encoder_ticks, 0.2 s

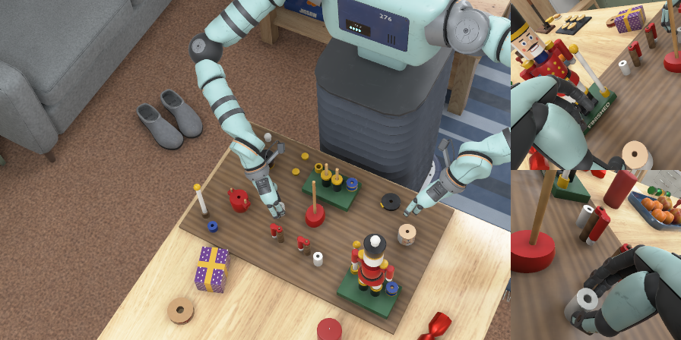R joints 54 44 -71 90 72 -40 36, 495 -82 49, -16 21 -97, 79 61 0, 26, tips 13 19 105, 20 57 106, 5 58 106. L joints 53 96 -74 129 70 -28 54, 396 260 181, -9 -24 -97, -94 34 0, 41, tips 13 -3 97, 13 -76 98, 5 -36 62. Torso joints 293. Base. Camera 1243 452 1755, -41 -32 -85, -50 86 -9
2660,2551,1246,3074,2872,1588,2461,26,13,19,105,20,57,106,5,58,106,2646,3142,1210,3520,2841,1735,2668,41,13,-3,97,13,-76,98,5,-36,62,293,0,0,2048

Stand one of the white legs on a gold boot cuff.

2654,2545,1246,3068,2863,1592,2459,16,13,24,105,20,50,106,5,52,106,2646,3142,1210,3520,2841,1735,2668,41,13,-3,97,13,-76,98,5,-36,62,293,0,0,2048
